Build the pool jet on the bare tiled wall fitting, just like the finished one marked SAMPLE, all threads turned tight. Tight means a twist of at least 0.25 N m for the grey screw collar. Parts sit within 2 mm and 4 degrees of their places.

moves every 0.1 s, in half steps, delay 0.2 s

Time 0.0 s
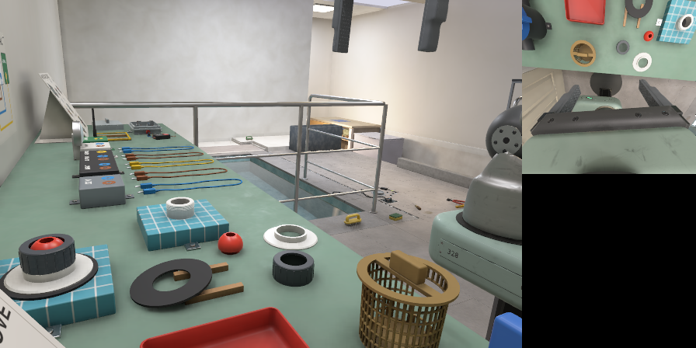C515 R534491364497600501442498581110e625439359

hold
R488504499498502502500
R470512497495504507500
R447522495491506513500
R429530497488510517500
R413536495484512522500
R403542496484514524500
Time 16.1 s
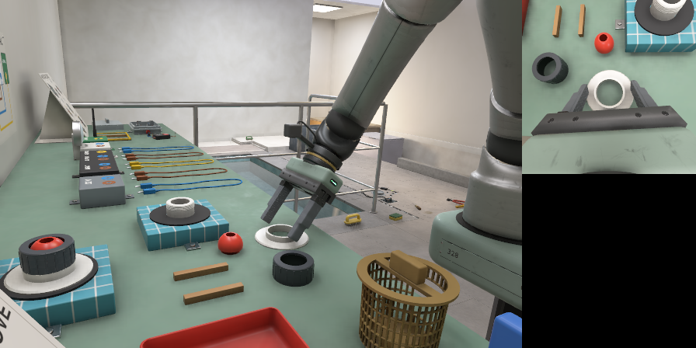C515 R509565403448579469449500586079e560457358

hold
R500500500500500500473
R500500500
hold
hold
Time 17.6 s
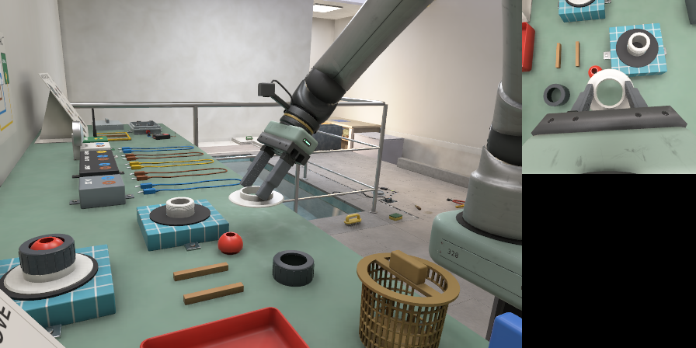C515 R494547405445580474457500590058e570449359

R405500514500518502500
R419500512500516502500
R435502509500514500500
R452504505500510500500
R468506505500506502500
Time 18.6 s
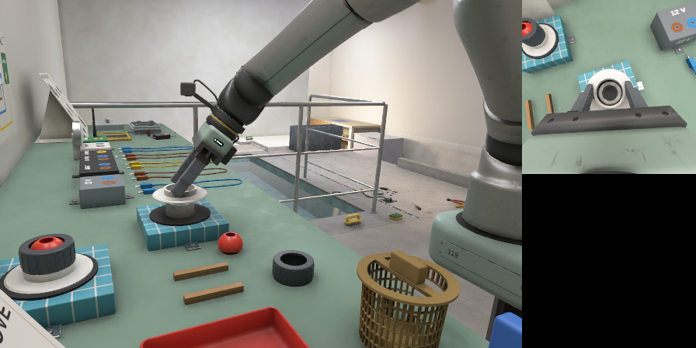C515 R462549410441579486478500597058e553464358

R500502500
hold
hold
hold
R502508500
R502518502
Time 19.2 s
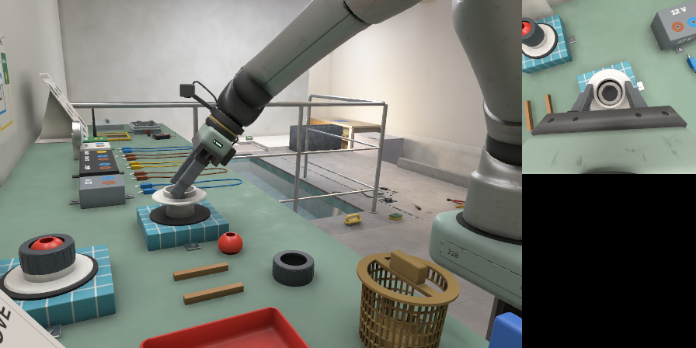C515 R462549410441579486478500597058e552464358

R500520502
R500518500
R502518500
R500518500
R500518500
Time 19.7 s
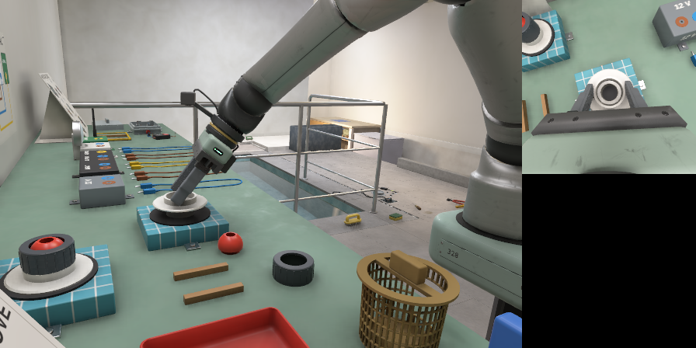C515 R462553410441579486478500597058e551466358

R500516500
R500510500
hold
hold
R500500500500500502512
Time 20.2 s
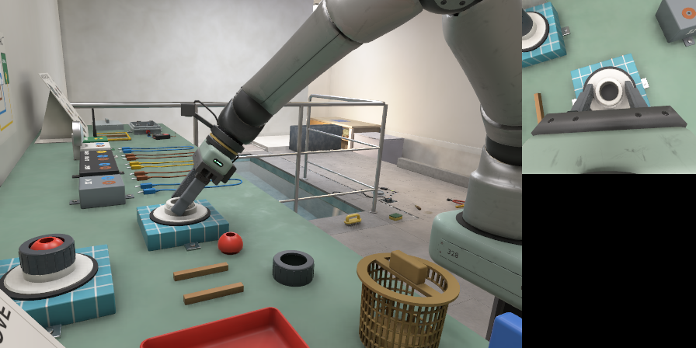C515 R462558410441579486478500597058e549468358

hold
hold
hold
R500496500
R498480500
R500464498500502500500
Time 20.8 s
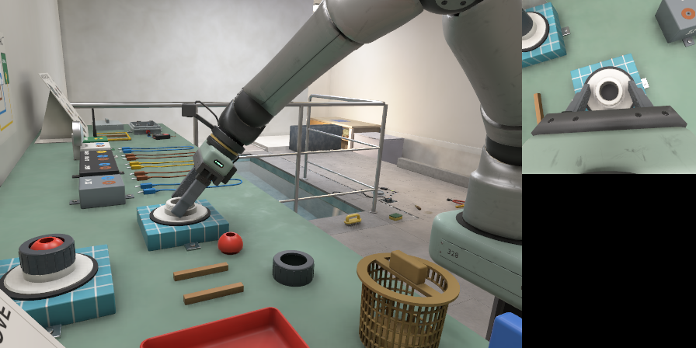C515 R462558410440579487478500597070e549468357

R515460486498512502500
R530466475498524504500
R539480470500534504500
R543494469500536504500
R545498467501536506500
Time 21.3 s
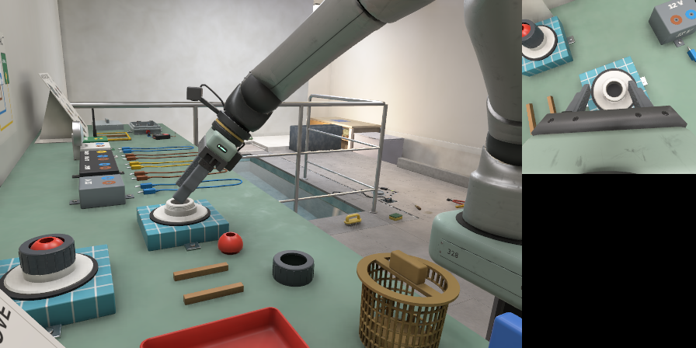C515 R465549407437578492487500599070e557463354

R545498467501538506492
R545500467501538506500
R545502469501536506500
R543504469502534504500e561486486
R539508472502532504500
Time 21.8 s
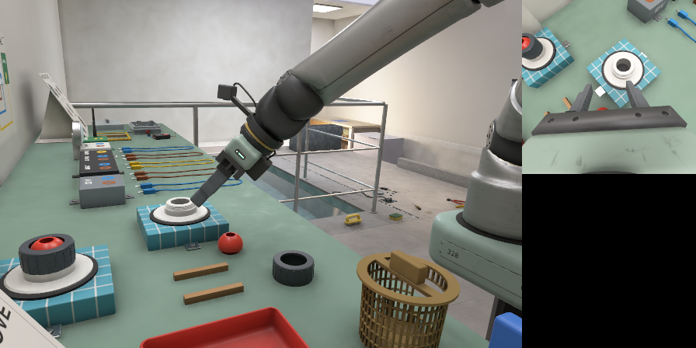C515 R477548398435574515523500597062e578460341

R526518481500522504500
R515528490500512502500
R507528493502506500500
R504520498
R500514500
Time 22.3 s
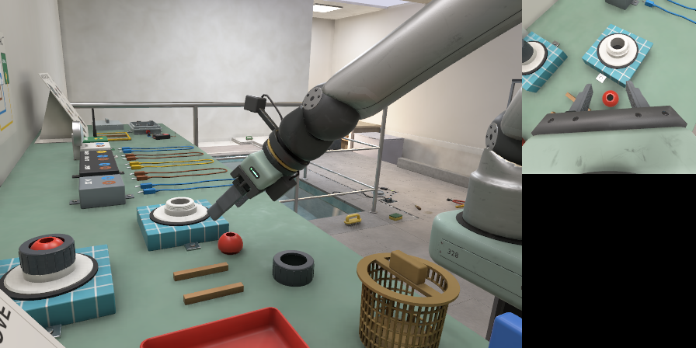C515 R486552392438572531545501589062e588459337

R500508500
R500504502
R500504500
hold
hold
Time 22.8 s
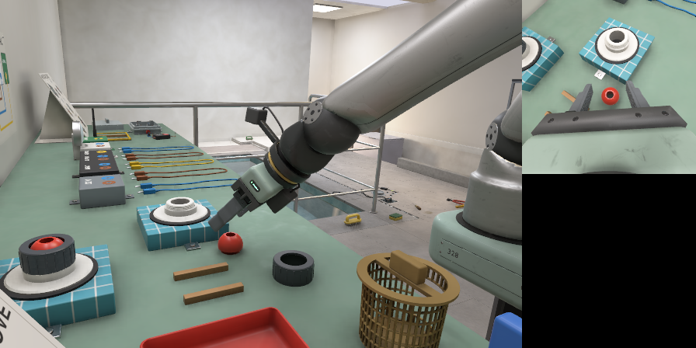C515 R487555392438571532546500589062e588463334

hold
R500508500498502500500
R500516500
R500520500
R500520500
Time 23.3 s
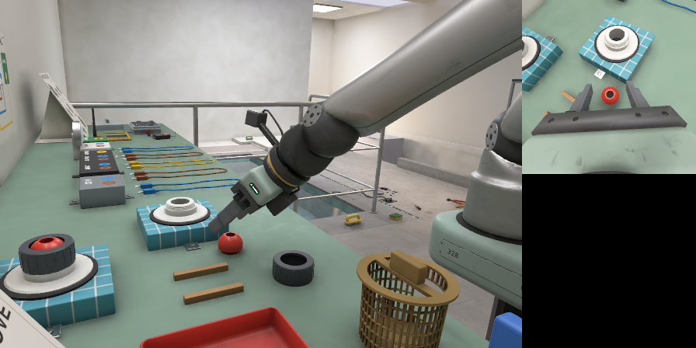C515 R487557392438572532547501588062e587464333

R500520500500500498500
R500520500
R500520500
R500518498
R500510500
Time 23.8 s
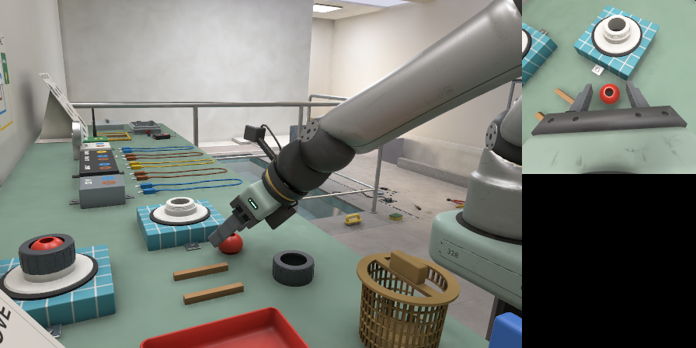C515 R487563392439572532547501588062e585471329

hold
hold
R500500500500500500473
hold
hold
hold
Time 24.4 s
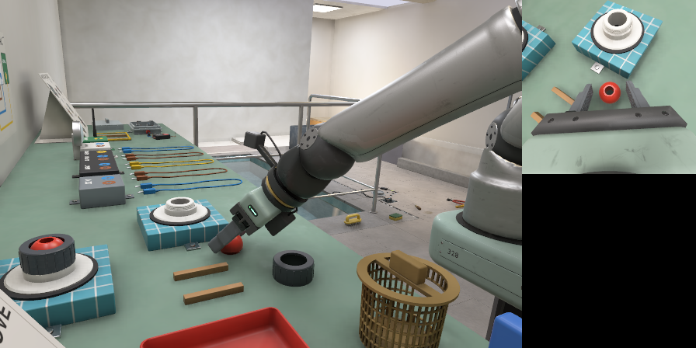C515 R487565392439572532547501588057e585475327

R500496500
R500482500500500500493
R500464502500500500504
R496448504
R491440507500498500500e509432549
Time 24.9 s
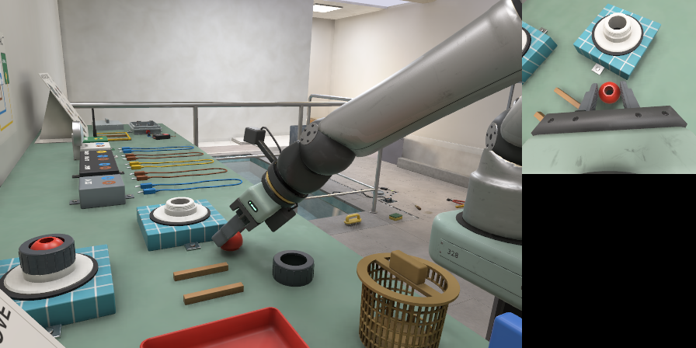C515 R487562392439572532547500588041e585472328

R472438521500492500500e499466528
R453442535500484500500e475482527
R437464551500480500500e443498528
R429486554500478502500
R433498549500478502500
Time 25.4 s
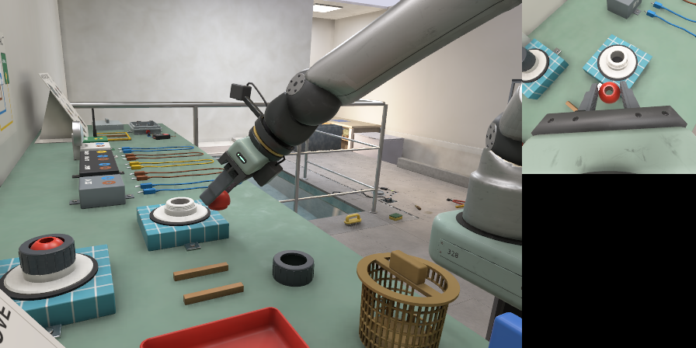C515 R479546398437572527540500592041e584459339

R444500542500480502500
R459502532500486500500
R474504521500492500500
R485504512500494502500
R489506507
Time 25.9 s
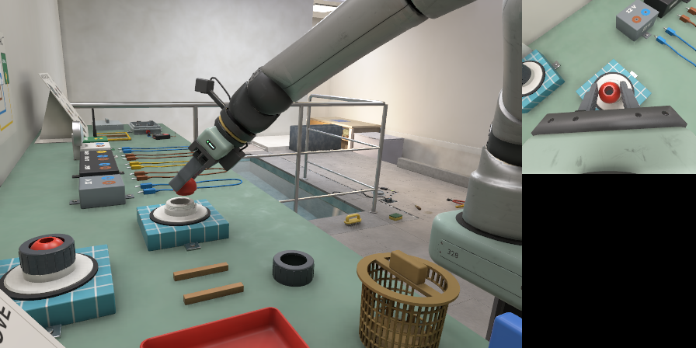C515 R464546410433572516523500597041e565464346

R494506505500498500500
R498504502
hold
R500502500
R500502500
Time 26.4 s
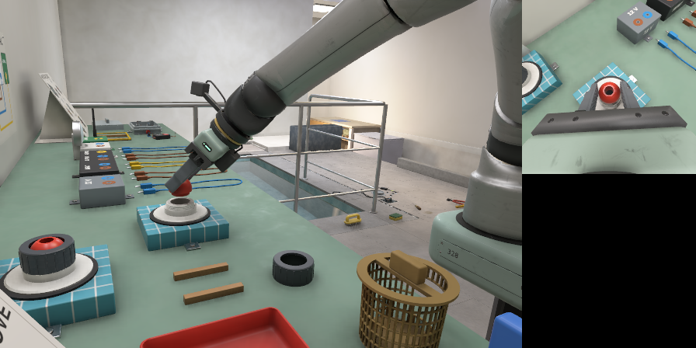C515 R462547411432572514521500598041e561466347

hold
hold
R500510498
R500520498
R500522500
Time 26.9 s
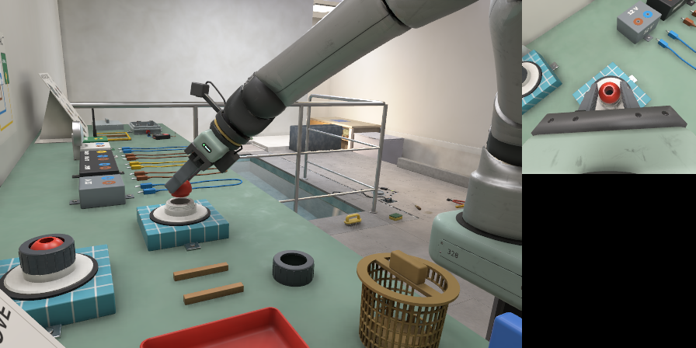C515 R462548411432572514521500598041e561466347

R500518500
R500510500
hold
hold
R500500500500500500514
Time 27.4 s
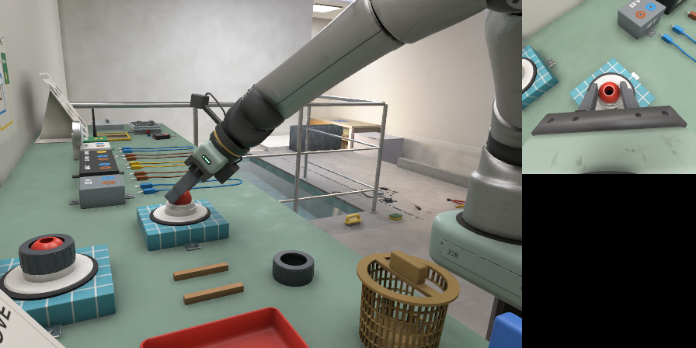C515 R462552411432572514521500598041e559469346

hold
hold
hold
R498490500
R498474500
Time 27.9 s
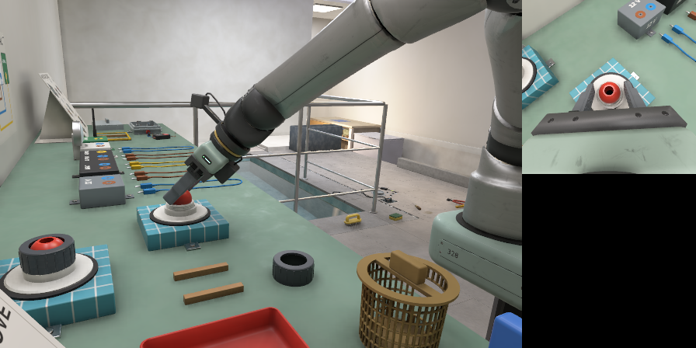C515 R462552411432572514521500598055e559469346

R507460493497498494500
R526452479497494488500
R546460463496492480500
R565484449497490472500
R575500444496488466500
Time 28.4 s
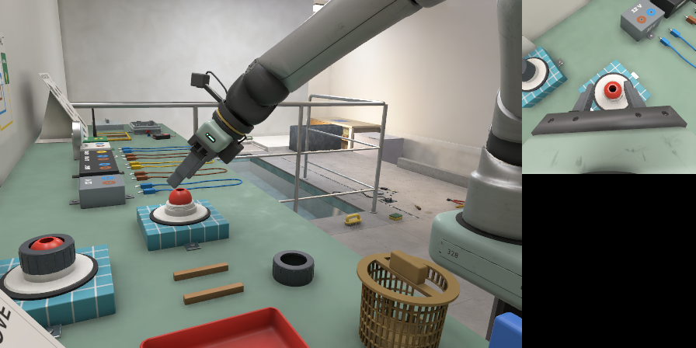C515 R466543408436576511518501598055e565461349

R578504442496488466500
R580506441496488466526
R580506439496488464500
R580504441498488464500
R580504441500488466500
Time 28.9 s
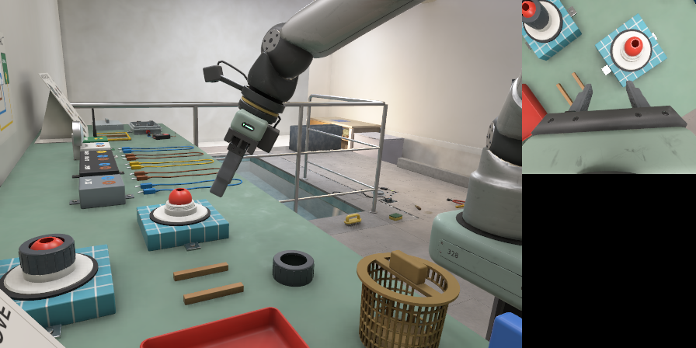C515 R486543392461592502507500600078e579455346

R580506441500488466500
R581512443500488464500
R567526451501490470500
R547548465500494480500
R526556481499496488500
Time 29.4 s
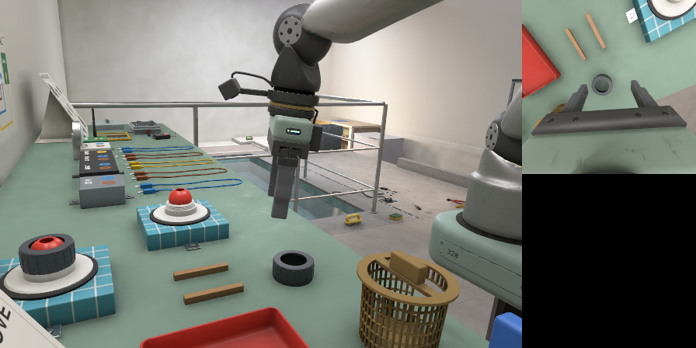C515 R508545376492600500496500600081e589455340

R511546493499498494500
R506532495
R502522498500500498500
R500514500
R500508500
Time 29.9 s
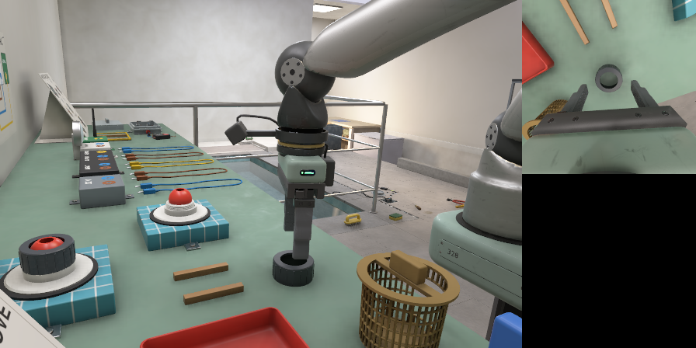C515 R514556372500600500493500600081e588460337

R500504500
R500502500
R500502500
hold
hold
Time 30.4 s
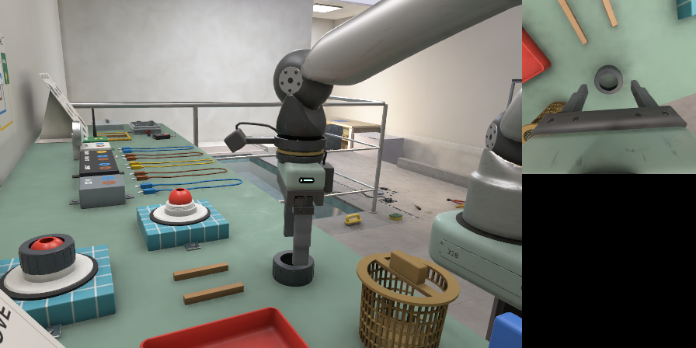C515 R514558372501600500493500600081e587461336

hold
R500500498
R502500496500498500500 B500500498
R503500492 B500500495
R503500490500498500500 B500500493
R504500485500496500500 B500500491
R506500483500494500500 B500500489
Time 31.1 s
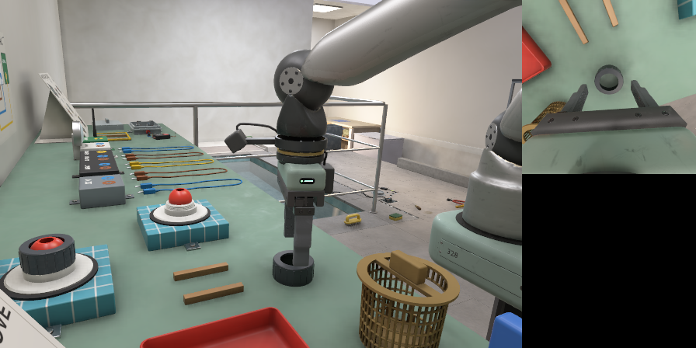C515 R514558372501600500493500600081e587461336

R508500481500494500500 B500500487
R509500479500494500500 B500500485
R510500474500494500500 B500500483
R510500472500494500500 B500500482
R509500470500492500500 B500500481
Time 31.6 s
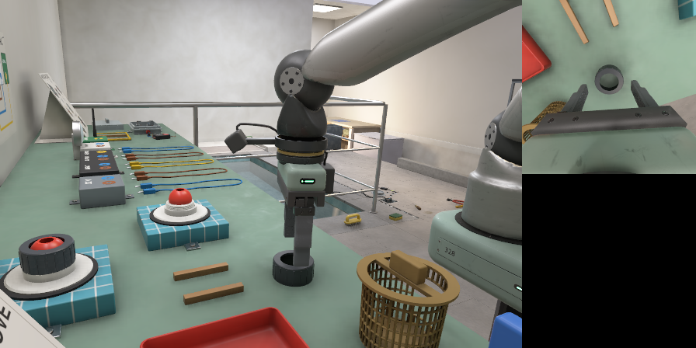C515 R514558372501600500493500600081e587461337

R511500470500492500500 B500500479
R512500469500492500500 B500500478
R514500468500492500500 B500500478
R514500466500490500500 B500500477
R514500465500490500500 B500500477
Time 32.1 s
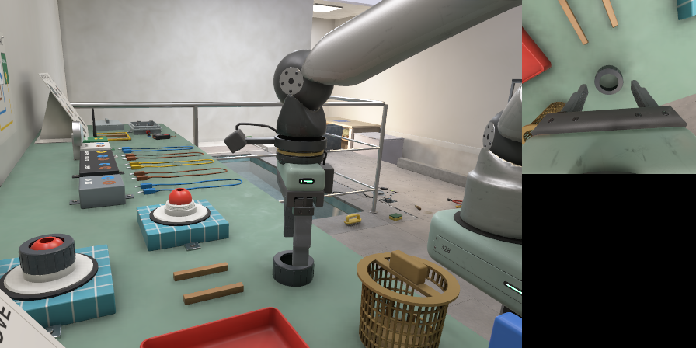C515 R513558372500600500493500600081e587461337

R511500466500492500500 B500500477
R511500467500492500500 B500500478
R513500467500490500500 B500500478
R513500468500490500500 B500500479
R513500470500492500500 B500500479
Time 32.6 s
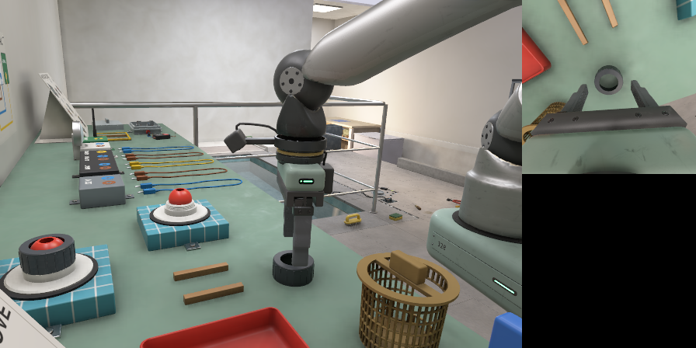C515 R513558372500600500493500600081e587461338

R511500472500494500500 B500500480
R509500473500494500500 B500500482
R509500475500492500500 B500500484
R508500479 B500500486
R507500482498496501500 B500500487
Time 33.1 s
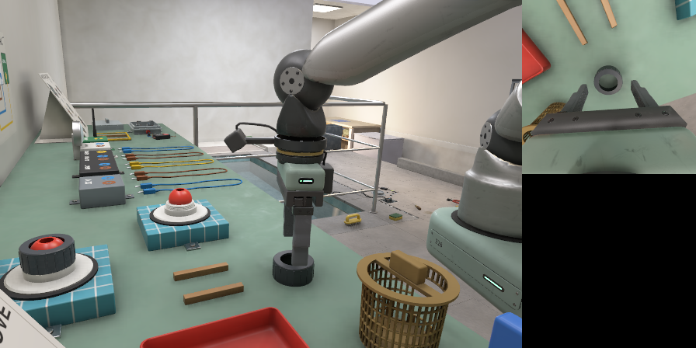C515 R513558372500600500493500600081e588461339

R506500484498496501500e508492503 B500500489
R505500487500496500500e506494504 B500500491
R503500492 B500500494
R502500495500498500500 B500500496
hold
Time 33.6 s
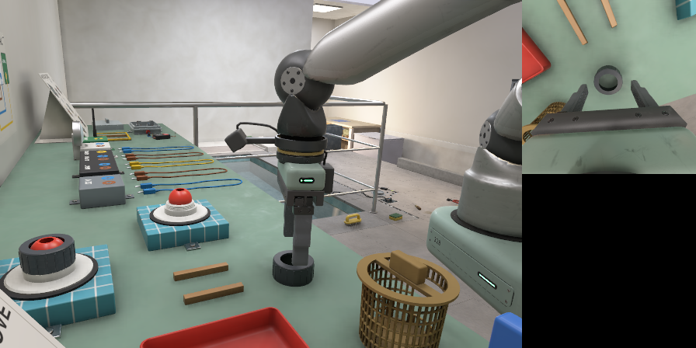C515 R513558372500600500493500600081e588459340

hold
R499512498
R500522496
R499526498
R500526500
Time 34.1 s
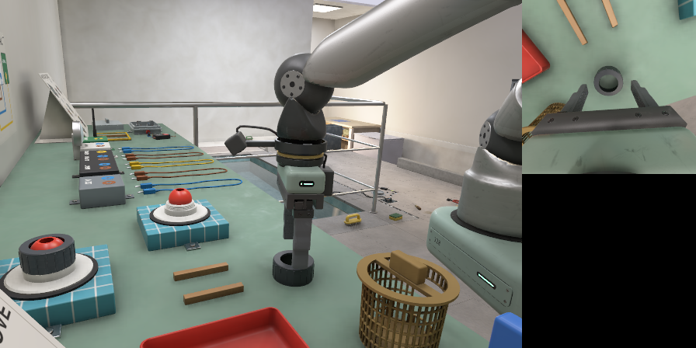C515 R513560372500600500493500600081e587460340

R500526500
R500522500
R500514500
hold
hold
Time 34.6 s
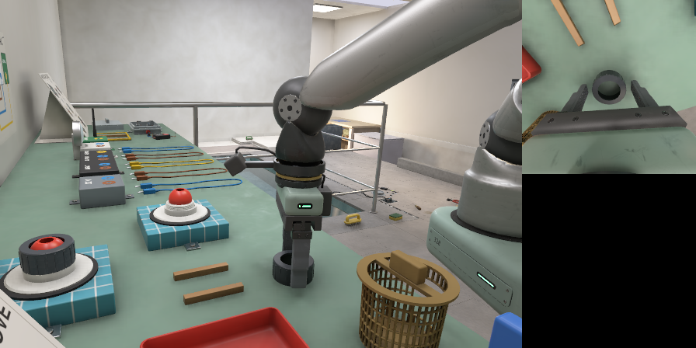C515 R513567372500600500493500600081e584463338

R500498500500500500472
hold
R500500500
hold
R500498500
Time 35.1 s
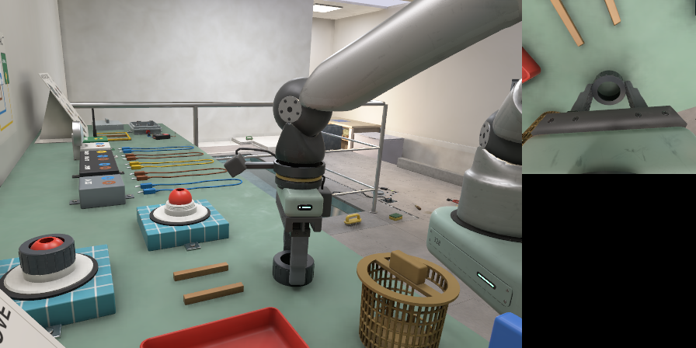C515 R513567372500600500493500600058e584463338

R500482500500500500493
R500464500500500500504
R499448503
R494436505502498499500
R484426512502492499500
R472422520500488500500
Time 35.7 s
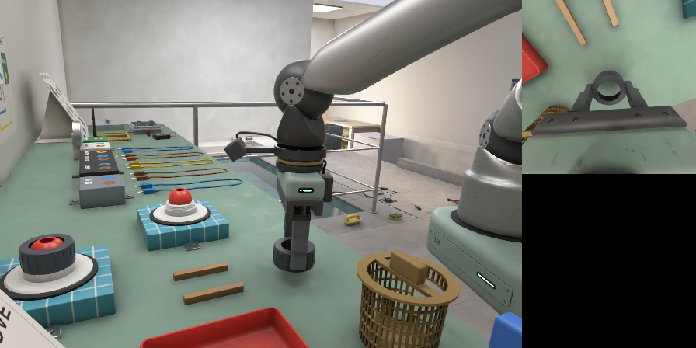C515 R513560372500600500493500600058e587460340

R451440537500480500500e466474539
R433468550500470500500e436486542
R423488560500466500500
R421496561500466500500
R419500562500466500500
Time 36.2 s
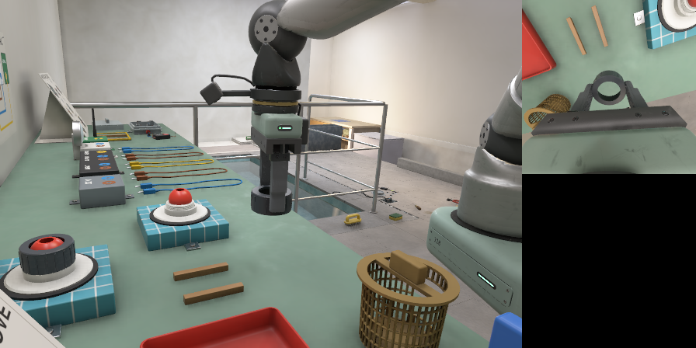C515 R502543380500600500477500597058e582454348

R419500562498466501500
R421500561499466503500
R423500560499466503500
R430500552500470500500
R440500545500474500500
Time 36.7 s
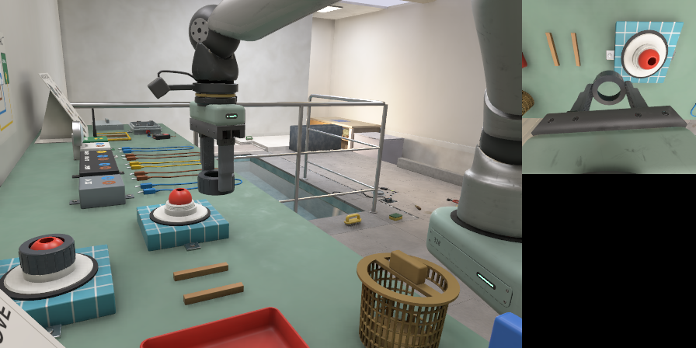C515 R480542398500600500446500584058e558459360

R458502532501480502500e464512535
R471504523499488503500
R483504515499492503500
R488506508500496500500
R494506505500498500500
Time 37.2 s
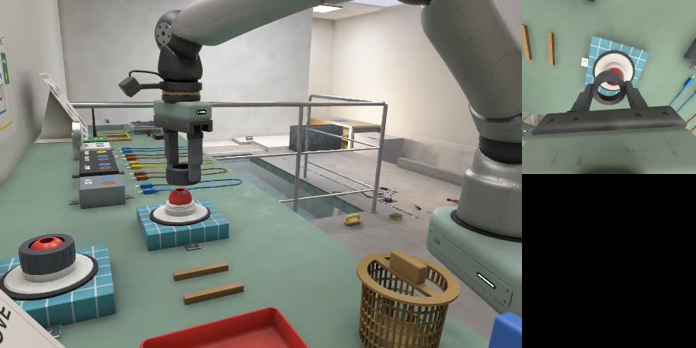C515 R466543409500600500429500570058e545464371

hold
R500502500
hold
R500502500
hold
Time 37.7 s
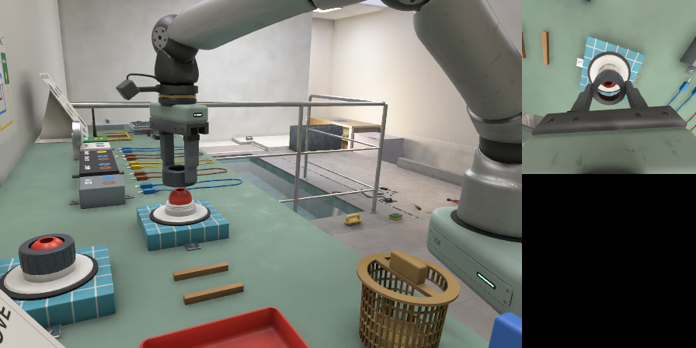C515 R464544410500600500427500568058e543465372

hold
hold
R500512500502500499500
R500524500
R500528500
R500526500
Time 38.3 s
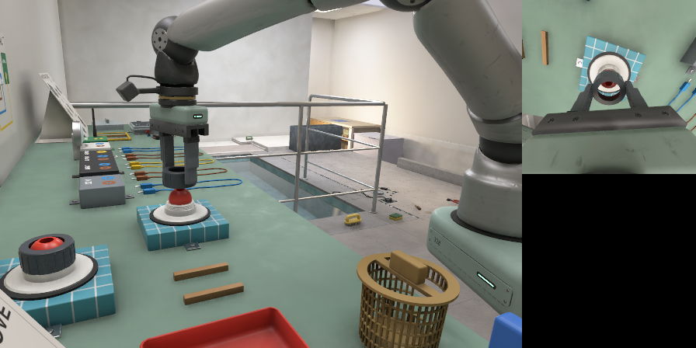C515 R464545411500600500427500568058e543466371

R500522500
R500518500
R500516500
R500514500
R500508500
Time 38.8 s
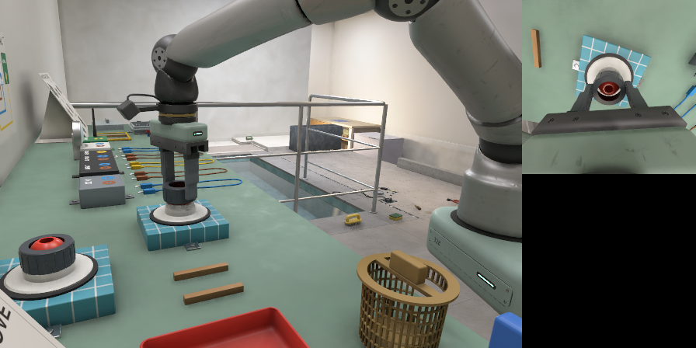C515 R464552411500600500427500569058e542469370

hold
hold
R500502500500544500500
R500502500500586500500e497518484
R500502500500600500500
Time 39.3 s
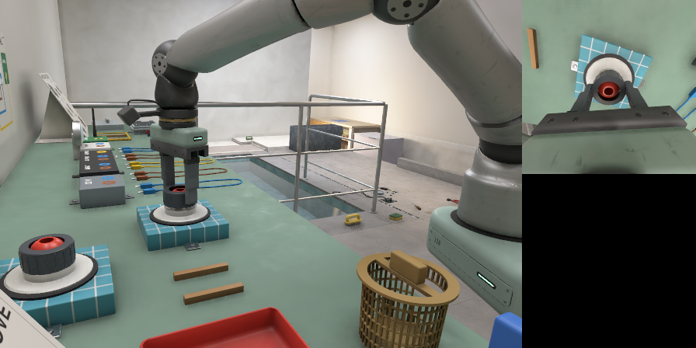C515 R464554411500600500430500572058e541470370

R500502500500602500500
R500502500500602500500
R500504500500594500512e497522484
R500502500500558500500
R500502500500520500500
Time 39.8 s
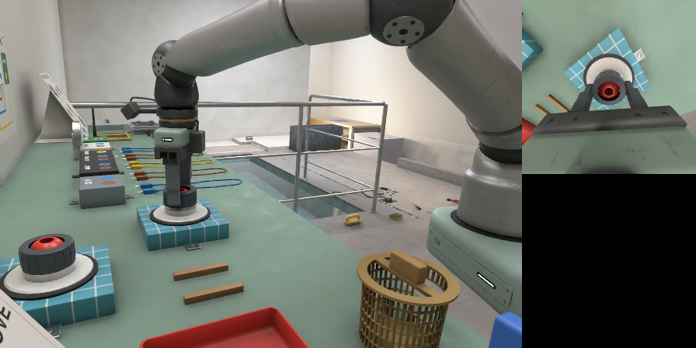C515 R464554411500600500518500598059e540476365

hold
R500500500500494500500
R500500500500456500500
R500500500500416500500
R500498500500400500500
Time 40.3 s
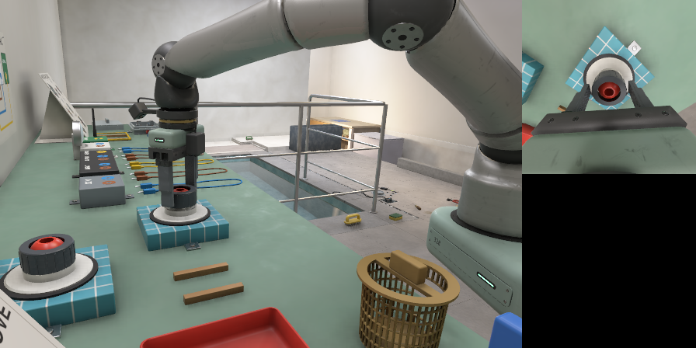C515 R464554411500600500528500596070e539478364

R500498500500398500500e506470522
R500500500500398500500
R501500502500398500500
R500500500500398500500e503490510
R500500500500398500500e500502500
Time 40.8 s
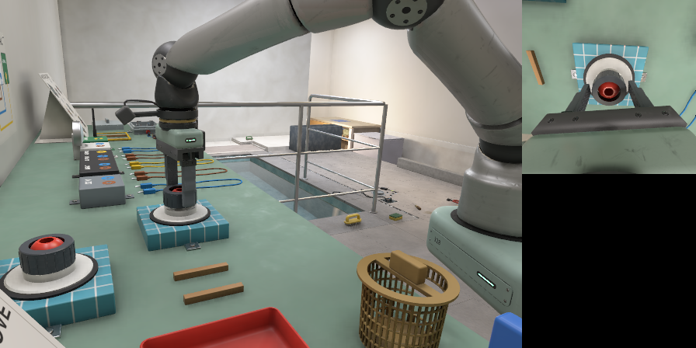C515 R464554411500600500438500578070e541471369

R499500498500396500500e500502500
R502500499499396498500e499502498
R500498500499398498500
R500500500500398500500e500500500
R500500500500398500500e501502497
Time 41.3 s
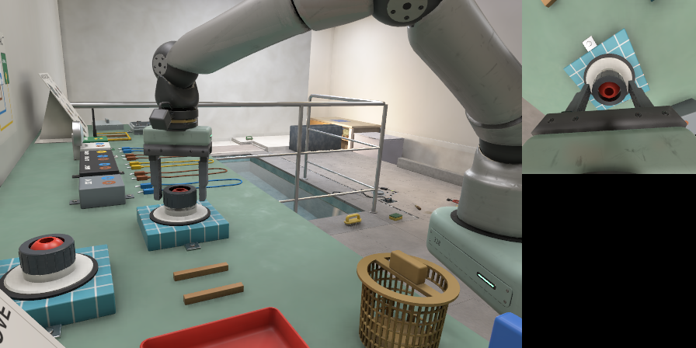C515 R464554411501600500401501490070e541470370

R499502498500398500500e499502498
R499500503500398500500e498504496
R500500500500398500500e500500500
R501500497499398498500e501498502
R501500502500398500500e500496504
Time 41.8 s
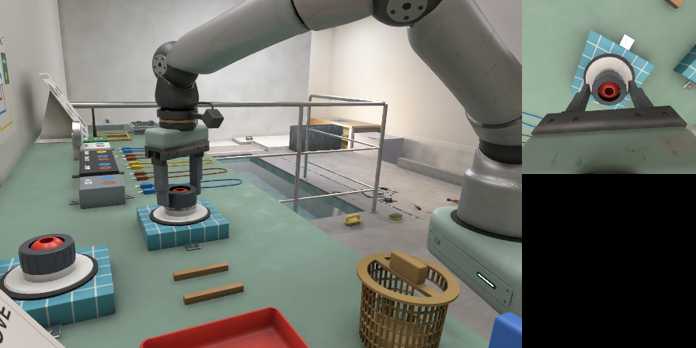C515 R464554411500600501454500411070e541470370

R500500500500398500500e499502498
R500498500500396500500e499502498
R500500500500396500500e499502498
R501500502500398500500
R500500500500398500500e501498502
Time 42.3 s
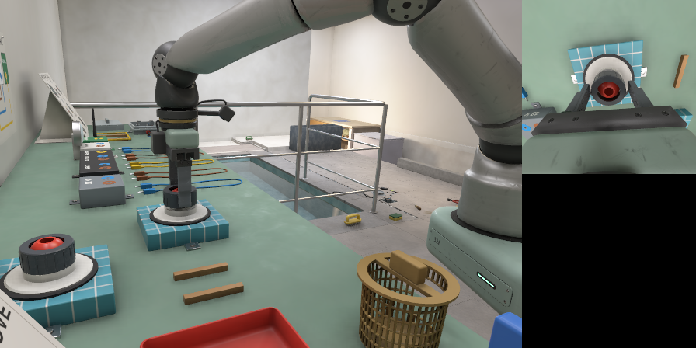C515 R464554410500600500549500413070e541470370

R500500500500406500500e498504496
R499502498502442499500
R500500500500480500500
hold
R500500500500500500482
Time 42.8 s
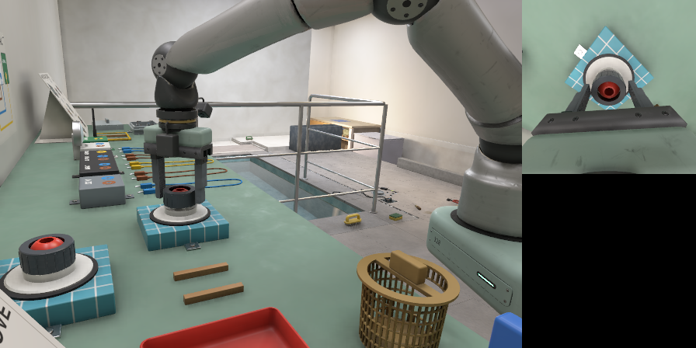C515 R464554410500600500595500470070e541470370

hold
hold
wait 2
R500500500500502500493
R500500500500502500504
hold
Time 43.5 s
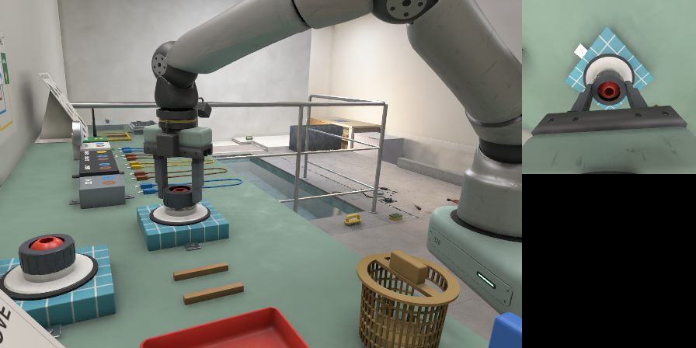C515 R464554410500600500596500471058e541469371

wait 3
R500500500500546500500
R500500500500592500500
R500500500500606500500
R500500500500606500500
R502500499500606500500
